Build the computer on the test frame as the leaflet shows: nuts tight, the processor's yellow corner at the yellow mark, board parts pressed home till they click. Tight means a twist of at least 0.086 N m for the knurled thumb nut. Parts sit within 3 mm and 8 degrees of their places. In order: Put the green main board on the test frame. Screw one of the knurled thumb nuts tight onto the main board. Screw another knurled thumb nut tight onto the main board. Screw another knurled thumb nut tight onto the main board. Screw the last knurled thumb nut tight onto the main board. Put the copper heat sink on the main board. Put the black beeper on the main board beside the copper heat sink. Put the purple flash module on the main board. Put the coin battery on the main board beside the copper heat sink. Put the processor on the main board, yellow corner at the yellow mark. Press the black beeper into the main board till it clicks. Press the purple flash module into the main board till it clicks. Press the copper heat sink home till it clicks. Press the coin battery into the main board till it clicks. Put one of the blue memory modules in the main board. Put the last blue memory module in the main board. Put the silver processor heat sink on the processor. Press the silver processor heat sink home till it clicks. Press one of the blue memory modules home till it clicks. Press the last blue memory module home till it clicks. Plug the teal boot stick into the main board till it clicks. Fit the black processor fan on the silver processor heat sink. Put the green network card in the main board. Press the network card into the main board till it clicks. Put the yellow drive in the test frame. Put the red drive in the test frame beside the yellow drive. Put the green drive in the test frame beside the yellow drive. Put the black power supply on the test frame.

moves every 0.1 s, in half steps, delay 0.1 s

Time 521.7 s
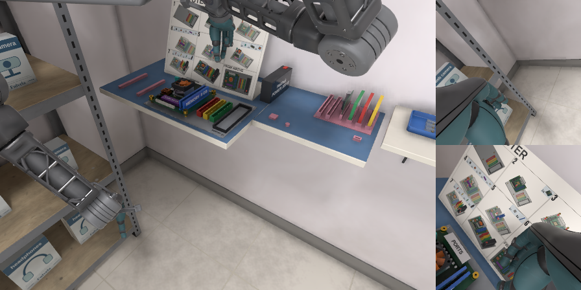C540 R509578453498600491518509598020t515528624i524563625m506564625r490540565e570535368 L427682376500600500534500406096t515512623i521394624m504394625r487393622e387558360

R606500482494464500500t502518495i498491497m500492497r500500499
R606498482494466500500t500498502i500503501m500502501r500500501
R606500482492466500500
R604502482492464500500
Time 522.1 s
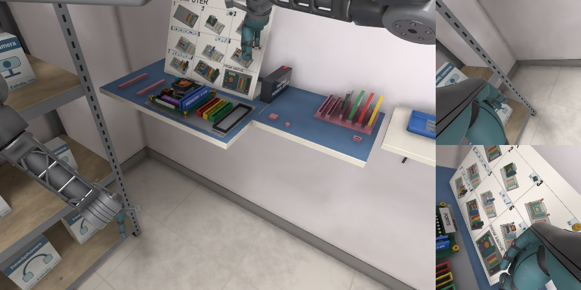C540 R531578449502599486492514599011t516535624i523561625m506561625r490540566e586516358 L427682376500600500534500406096t515512623i521394624m504394625r487393622e386559360

R604502482492464500500
R606500482494464498500t500499500
R606500482494464498500
R604500482494464498500
